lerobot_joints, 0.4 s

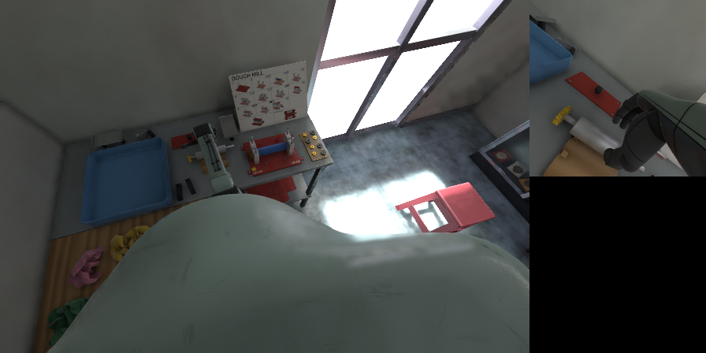R joints -3 29 60 -4 -52 5, 769 41 889, -1 -1 -100, 100 -2 -1, 51, tips 20 21 148, 31 91 150, 8 92 150, -13 49 79. Torso joints 791. Base. Camera 90 -21 1751, 43 -16 -89, -34 -94 0
{"j1.pos": -2.7, "j2.pos": 28.8, "j3.pos": 59.7, "j4.pos": -3.5, "j5.pos": -52.2, "j6.pos": 4.8, "grip.pos": 44, "thumb_x.pos": 19.7, "thumb_y.pos": 21.1, "thumb_z.pos": 148.4, "index_x.pos": 30.8, "index_y.pos": 91.1, "index_z.pos": 150.1, "middle_x.pos": 8.4, "middle_y.pos": 91.5, "middle_z.pos": 149.7, "ring_x.pos": -13.4, "ring_y.pos": 48.6, "ring_z.pos": 79.4, "t1.pos": 790.8, "forward.pos": 0.0, "left.pos": 0.0, "turn_left.pos": 0.0}

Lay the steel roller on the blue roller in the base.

{"j1.pos": -2.7, "j2.pos": 28.8, "j3.pos": 57.7, "j4.pos": -3.2, "j5.pos": -49.6, "j6.pos": 4.6, "grip.pos": 44, "thumb_x.pos": 19.8, "thumb_y.pos": 21.3, "thumb_z.pos": 148.2, "index_x.pos": 30.7, "index_y.pos": 91.7, "index_z.pos": 150.0, "middle_x.pos": 8.4, "middle_y.pos": 91.6, "middle_z.pos": 149.7, "ring_x.pos": -13.4, "ring_y.pos": 48.7, "ring_z.pos": 78.8, "t1.pos": 790.8, "forward.pos": 0.3, "left.pos": 0.0, "turn_left.pos": 0.0}
